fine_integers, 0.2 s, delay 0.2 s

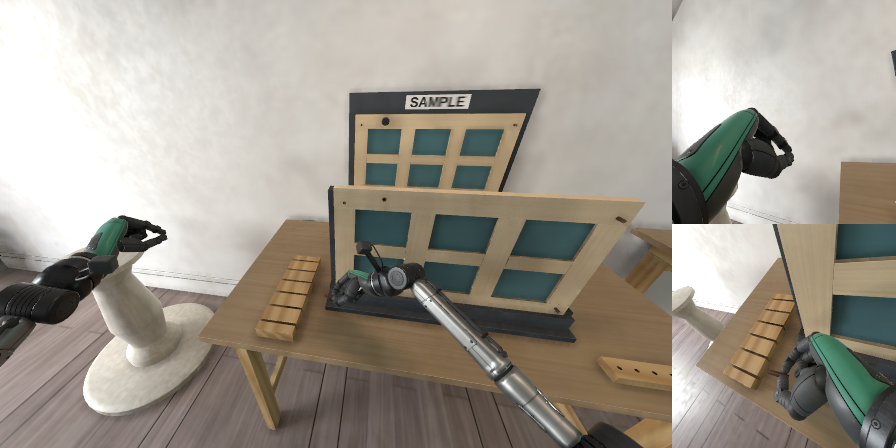R 540 105 878, -32 70 -64, 95 19 -26, 0, tips 18 36 106, 19 53 108, 7 44 67, -10 42 59, -22 40 54. L 506 508 1064, 84 -9 -53, -51 -45 -73, 0, tips 15 -39 124, 17 -51 125, 7 -44 68, -10 -41 61, -21 -40 55. Base. Head 10 24. Camera 138 16 1343, 85 16 -50, 17 -98 -2
53979,10479,87811,-15581,-16930,-4215,0,1782,3571,10603,1892,5338,10786,662,4416,6690,-965,4175,5942,-2163,4009,5398,50608,50802,106441,-20328,13152,-12023,0,1516,-3944,12369,1665,-5148,12506,666,-4366,6808,-951,-4133,6051,-2110,-4045,5488,0,0,0,1737,4201

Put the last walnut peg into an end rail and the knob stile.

55363,10253,94143,-17167,-11083,-4569,0,1791,3784,10500,1926,5136,10684,659,4436,6652,-973,4178,5882,-2117,4023,5362,50602,50792,106446,-20329,13150,-12019,0,1557,-4194,12298,1718,-4939,12429,663,-4367,6840,-961,-4095,6073,-2157,-4042,5483,0,1,0,1715,4210
